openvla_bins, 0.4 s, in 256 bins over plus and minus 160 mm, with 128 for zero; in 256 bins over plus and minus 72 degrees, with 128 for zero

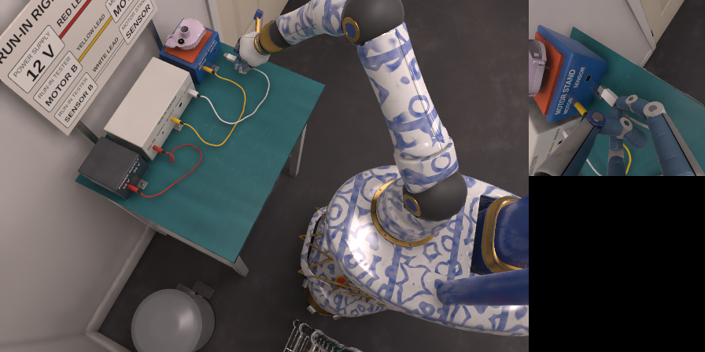R -77 -341 1141, -49 -1 87, 73 54 42, 14, tips 0 28 102, 7 3 145, -9 3 145. Base. Camera 1021, -2 -32 -95

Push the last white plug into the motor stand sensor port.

115 122 130 126 124 129 0 128 128 128 128 128 128 128 128 128 128 128 128
